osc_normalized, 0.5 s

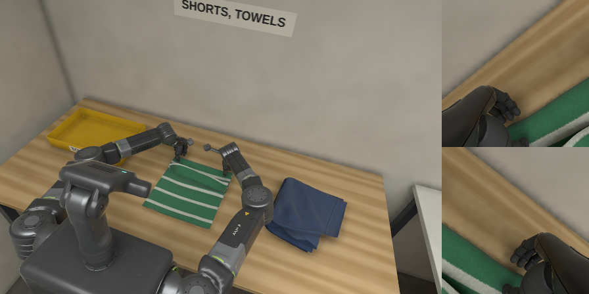R 692 -103 27, -11 4 -99, 99 1 -11, 36, tips 15 22 124, 21 72 125, 4 73 125, -12 73 122, -27 75 110. L 691 129 27, -11 -4 -99, -99 0 11, 36, tips 15 -21 124, 21 -72 125, 4 -72 125, -13 -73 121, -28 -75 109. Base. Camera -166 -300 1010, 70 19 -69, 33 -94 8

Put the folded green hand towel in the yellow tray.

[0.003, 0.000, -0.065, 0.000, 0.000, 0.000, 0.25, 0.000, 0.000, 0.000, 0.000, 0.000, 0.000, 0.000, 0.000, 0.000, 0.000, 0.000, 0.000, 0.000, 0.000, 0.000, -0.001, -0.001, -0.069, 0.000, 0.000, 0.000, 0.25, 0.000, 0.000, 0.000, 0.000, 0.000, 0.000, 0.000, 0.000, 0.000, 0.000, 0.000, 0.000, 0.000, 0.000, 0.000, 0.000, 0.000, 0.000]
